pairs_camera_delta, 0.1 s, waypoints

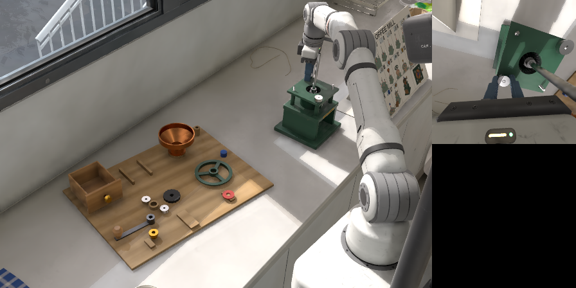R 312 -232 1948, -1 78 62, -33 58 -74, 25. Base. Camera 1233, 2 -77 -64

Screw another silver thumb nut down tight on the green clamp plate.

position x=+2 y=+1 z=-2 rotation rx=-0.8 ry=+32.2 rz=+25.1 grip=-25 | base forward=+0 left=+0 turn_left=+0.0
